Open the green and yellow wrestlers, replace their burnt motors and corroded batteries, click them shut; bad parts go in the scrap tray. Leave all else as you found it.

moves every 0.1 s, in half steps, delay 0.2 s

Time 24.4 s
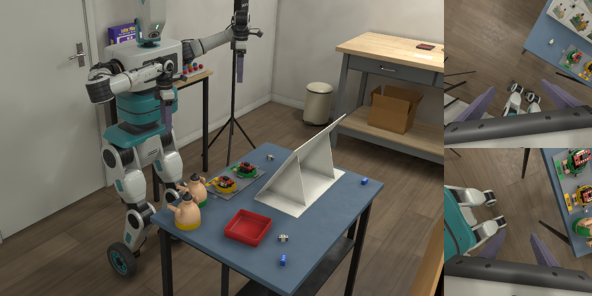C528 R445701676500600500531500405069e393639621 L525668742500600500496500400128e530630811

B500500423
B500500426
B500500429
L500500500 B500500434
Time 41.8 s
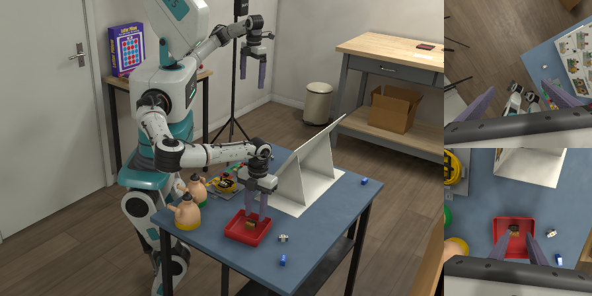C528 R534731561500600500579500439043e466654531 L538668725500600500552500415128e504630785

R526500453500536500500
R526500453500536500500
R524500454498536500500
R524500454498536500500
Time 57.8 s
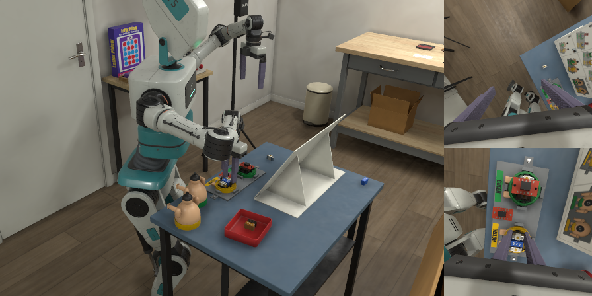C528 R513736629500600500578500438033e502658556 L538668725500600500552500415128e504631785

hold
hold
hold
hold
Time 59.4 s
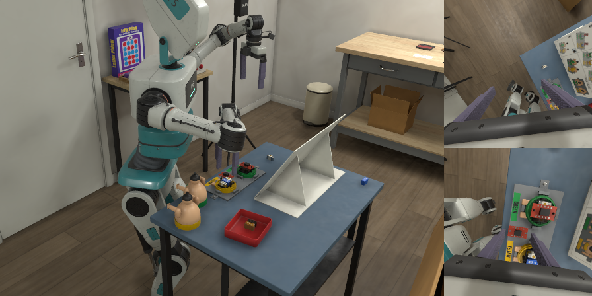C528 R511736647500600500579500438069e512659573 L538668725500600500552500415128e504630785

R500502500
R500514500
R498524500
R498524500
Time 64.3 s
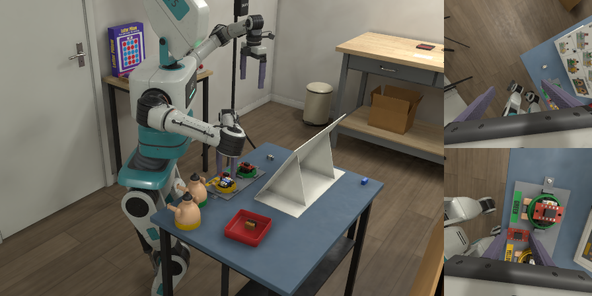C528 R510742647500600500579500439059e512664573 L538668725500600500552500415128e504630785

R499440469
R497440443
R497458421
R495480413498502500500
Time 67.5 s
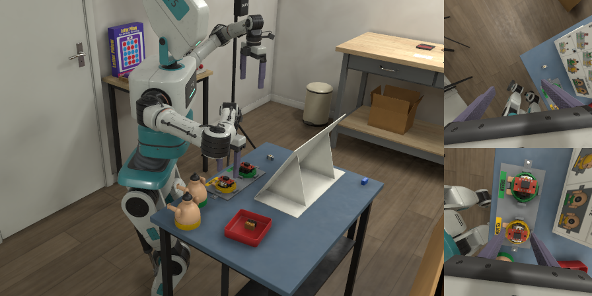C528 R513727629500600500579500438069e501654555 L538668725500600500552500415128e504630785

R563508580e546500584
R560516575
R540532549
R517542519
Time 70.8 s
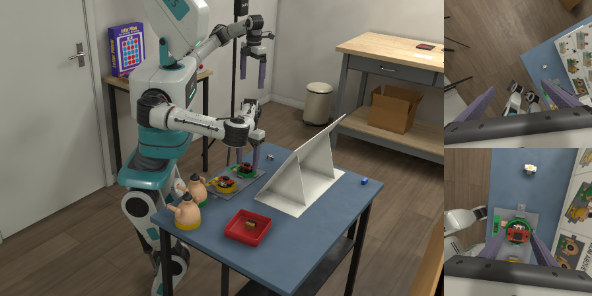C528 R532734653500600500579500438069e515659580 L538668725500600500552500415128e504630785

hold
hold
R489480498500500500495
R474464494
R439476483500500502500e490484472
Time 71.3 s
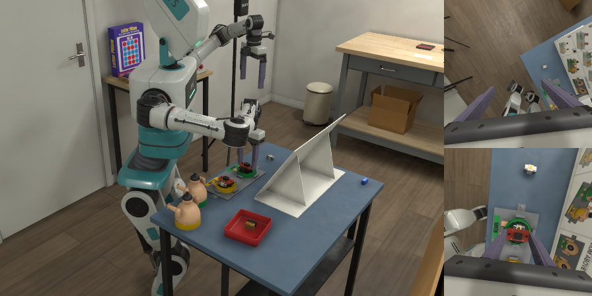C528 R532733653500600500579500438059e515659580 L539668725500600500552500415128e504630785

R413502477e486496464 Le500500500
R415538476
R434562480
R463560490
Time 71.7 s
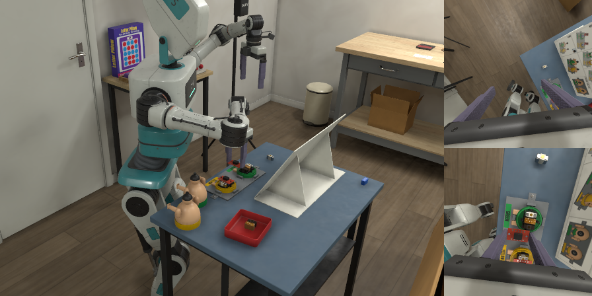C528 R518731649501600500579500438058e513656575 L538668725500600500552500415128e504630785

R485546497
R498524500
hold
hold
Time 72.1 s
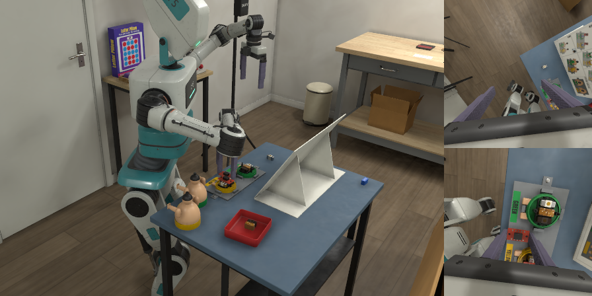C528 R511742647500600500578500438058e511664573 L538668725500600500552500415128e504630785

R502504502500500500511
hold
hold
hold
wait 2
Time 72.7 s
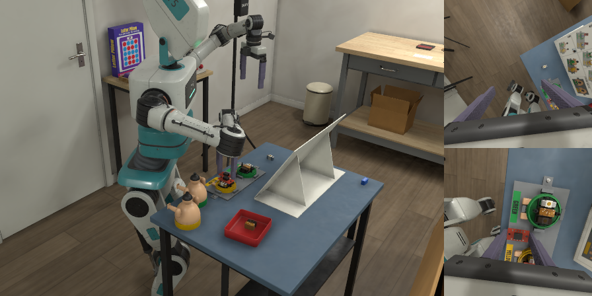C528 R511742647500600500578500438065e511664573 L538668725500600500552500415128e504630785

hold
R502502500
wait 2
R502478500
R510454500500500500474
R540444503
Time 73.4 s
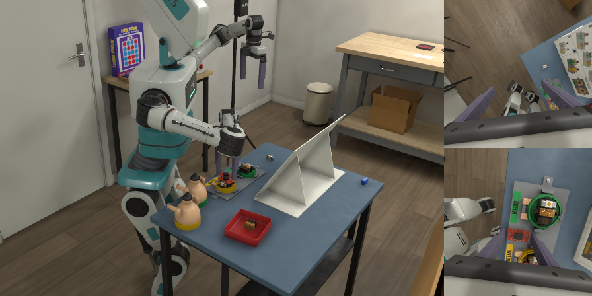C528 R511742647500600500578500438069e512664573 L538668725500600500552500415128e504630785

R569450507
R580470509
R573496506
R544522504e504506509
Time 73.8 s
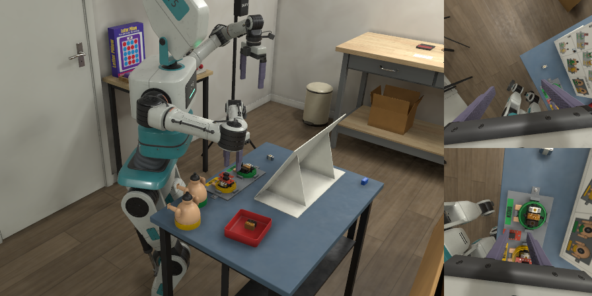C528 R519732648500600500578500438043e513658573 L538668725500600500552500415128e504630785

R513536503e501514506
R503526503e501510504
R503512505
hold
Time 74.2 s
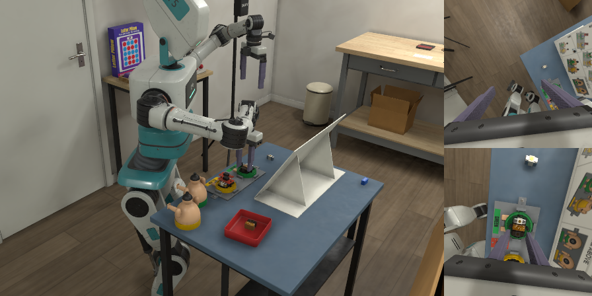C528 R529735649499600500578500438043e514659576 L539668725500600500552500415128e504630785

R500500502
R500500500500500500481
hold
R500500500
hold
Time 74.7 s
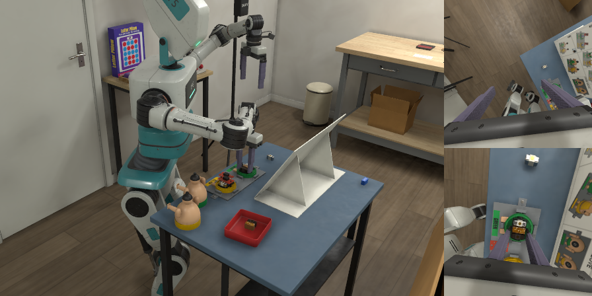C528 R530736650500600500578500438043e514660577 L538668725500600500552500415128e504630785

hold
R500498500496500493500
R500498500491500488500
R500496500488500484500
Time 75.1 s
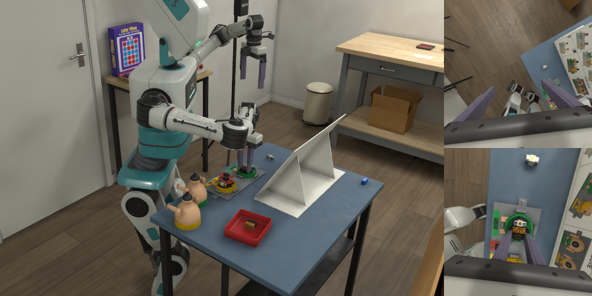C528 R530736650500600500578500438033e514660577 L538668725500600500552500415128e504630785

R500496500488500484500
R500492500
R502488500498500498500
R500484500
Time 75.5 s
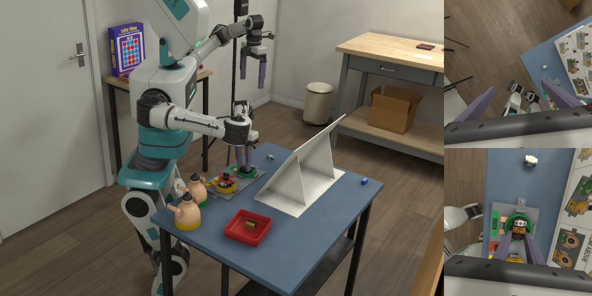C528 R529736650510599493578487438033e516658581 L538668725500600500552500415128e504630785

R500486500
hold
R500498500
hold
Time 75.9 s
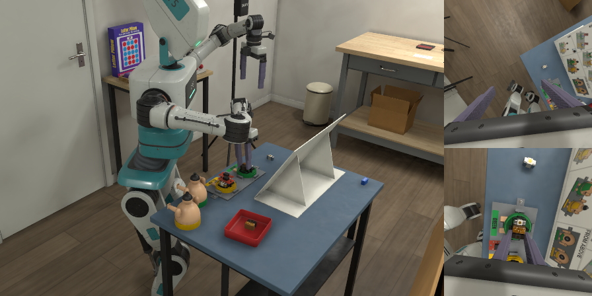C528 R530733650511599491577486438033e516656582 L538668725500600500552500415128e504630785

hold
R500476500
R499454494500498500500
R497458458500496502500
R494474419501496504500
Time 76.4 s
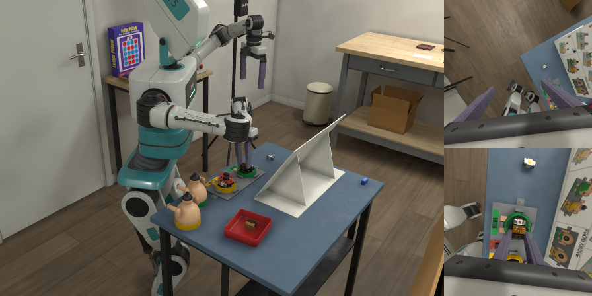C528 R530731650511599492578486438033e516655581 L539668725500600500552500415128e504630785

R494492401503496503500e452492406
R493504397501496504500e442496406
R493510397501494506500e435500410
R493510397e427502414
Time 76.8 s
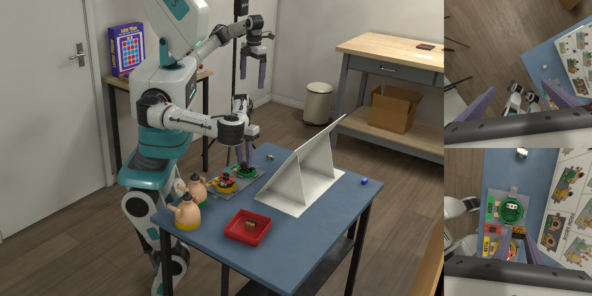C528 R529725635510599493580488441033e509652566 L539668725500600500552500415128e504630785

R493508395501496504500e421500421
R493508395501494504500
R493506397501494504500
R493508397501496504500
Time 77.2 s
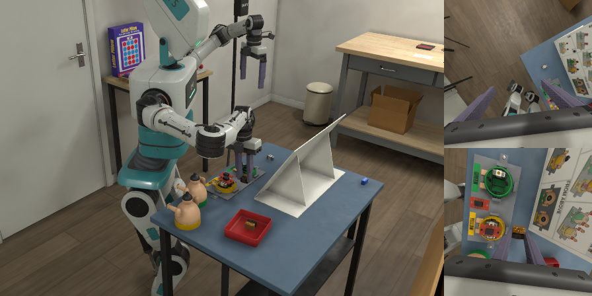C528 R528727612507600495582492444033e493652547 L538668725500600500552500415128e504630785

R493508395501496504500
R493508395501494504500
R495508397501494504500
R495508397501494504500e438496479
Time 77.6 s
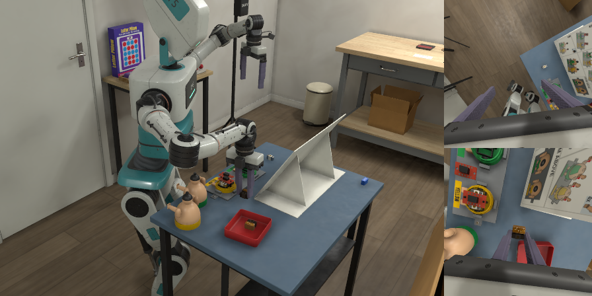C528 R526728589504600497585495447033e474653535 L538668725500600500552500415128e504630785

R493508397501494504500e441494485
R494508401500496502500
R494506417500496502500
R497504441500496502500
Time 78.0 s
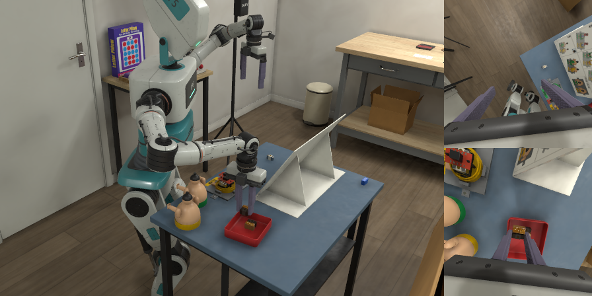C528 R525730565501600499587499451033e459653530 L538668725500600500552500415128e504630785

R499502469
hold
hold
hold
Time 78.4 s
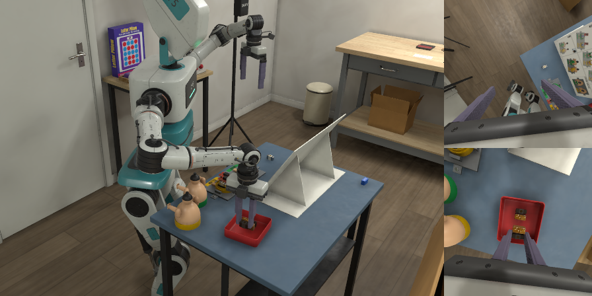C528 R525731552500600500588500453033e454653529 L538668725500600500552500415128e504630785

R500522502
R502542502
R502544502
R502532502
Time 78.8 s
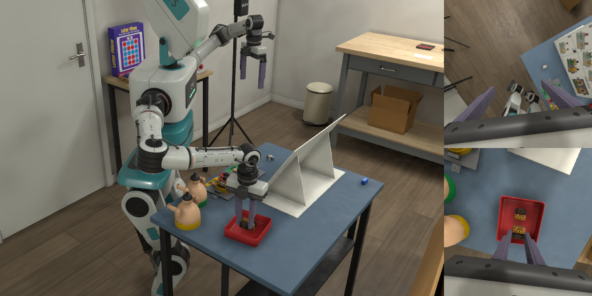C528 R525733552500600500588500453033e454654529 L538668725500600500552500415128e504630785

R500516500
hold
hold
R500500500
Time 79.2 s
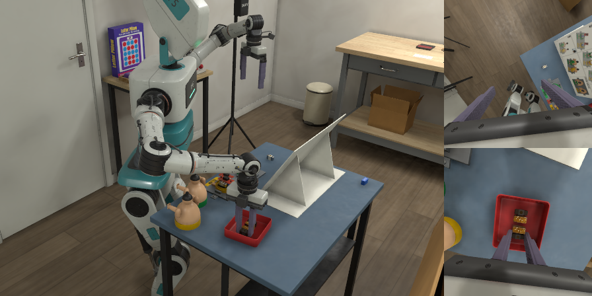C528 R525740552500600500588500453033e456655529 L538668725500600500552500415128e504630785

R500500500500500500510
hold
hold
hold
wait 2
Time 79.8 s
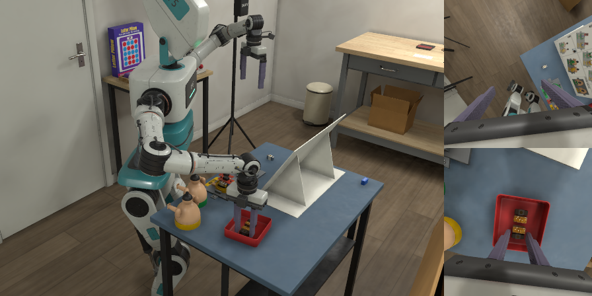C528 R525740552500600500588500453043e456655529 L538668725500600500552500415128e504630785

R500480500
R500456500
R500432500
R500414500
R500408500
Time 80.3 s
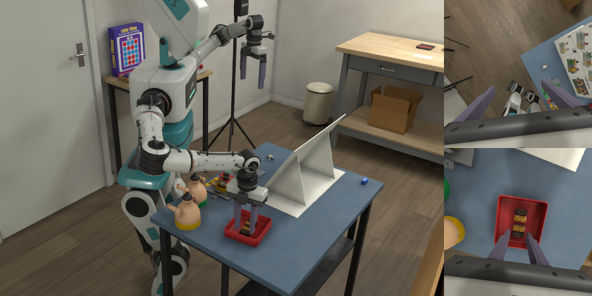C528 R525736552500600500588500453043e455654529 L538668725500600500552500415128e504630785

R500408500
R500408500e504476501 Le500502500
R500412500
R500428502
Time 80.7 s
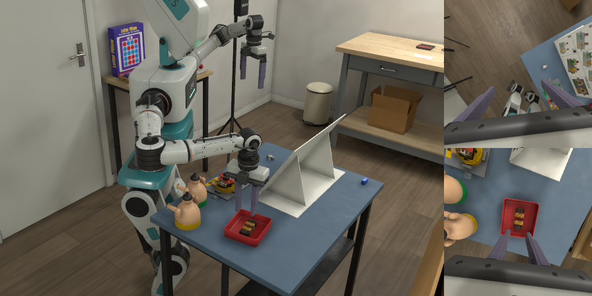C528 R525716552500600500588500453043e453651528 L538668725500600500552500415128e504630785

R500450502
R502476500
hold
R500500500
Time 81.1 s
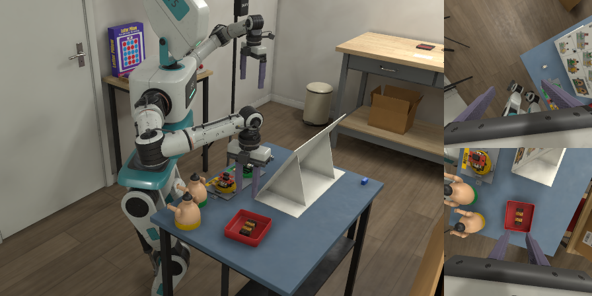C528 R525700552500600500588500453043e455647529 L538668725500600500552500415128e504630785

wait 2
B500500497
B500500492
B499500487
B499500482
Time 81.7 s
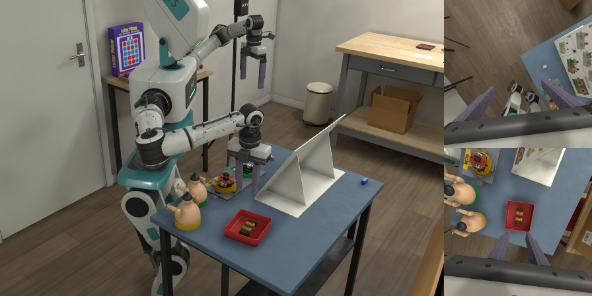C528 R524699552500600500588500452043e455647529 L539668725500600500552500414128e504630784

B499500477
R500500498 B499500471
B499500466
R498500498 L500500498 B498500462
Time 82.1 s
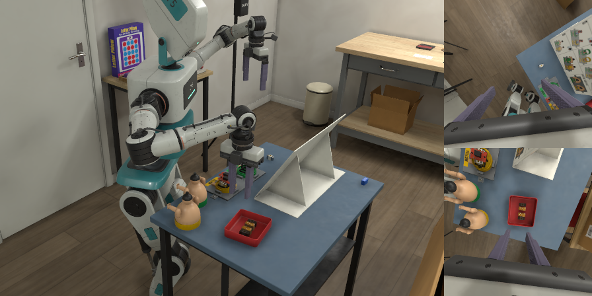C528 R518699548500600500585500448043e447647528 L541668719500600500547500412128e510630781

B498500457
B498500452
B498500448
B498500444
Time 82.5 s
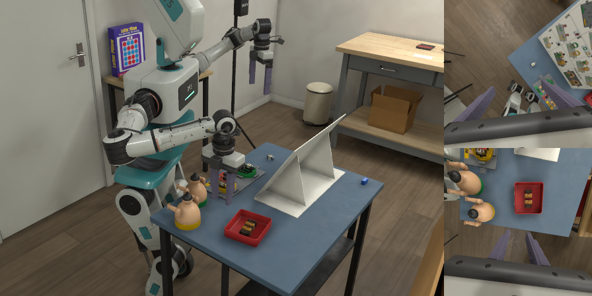C528 R502699539500600500579500438043e429647528 L546668707500600500536500407128e523630771

B497500440
B497500437
L500500498 B497500433
B497501430
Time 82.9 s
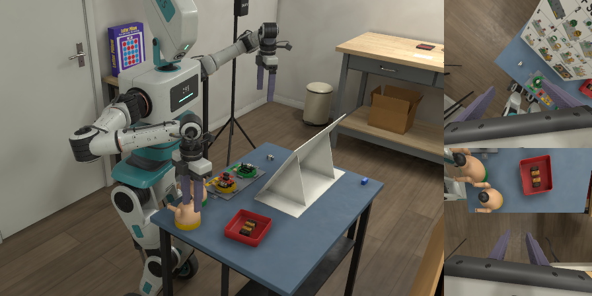C528 R478699530500600500567500425043e405647532 L550668688500600500520500402128e539630756

B497501427
R498500500 B497500425
B497500422
B497500420
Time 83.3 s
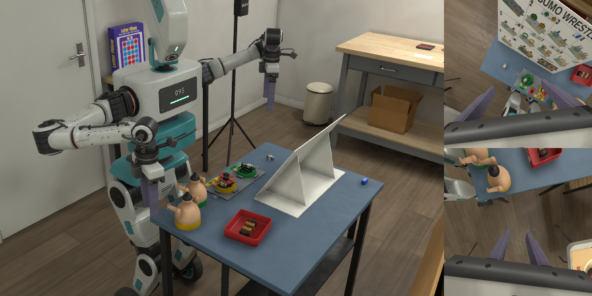C528 R447699525500600500549500413043e375647543 L551668663500600500498500400128e554630732

B496500419
B496500418
L500498500 B496500417
B497501417
